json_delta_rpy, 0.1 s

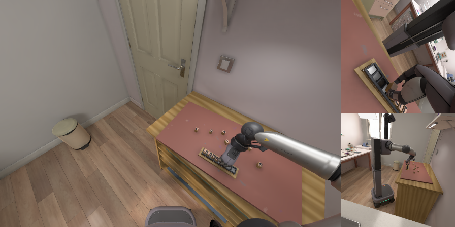R 339 -249 926, 26 4 -96, -79 59 -19, 7, tips 13 25 104, 13 52 105, 6 37 59, -8 34 52. Base. Head 0 48. Camera 129 -3 1488, 67 0 -74, 0 -100 0

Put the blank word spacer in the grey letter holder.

{"arm": {"position": {"x": 0.0, "y": -0.1, "z": -0.4}, "grip": 0.00, "index": {"index_x": 0.1, "index_y": -1.1, "index_z": -0.2}}}
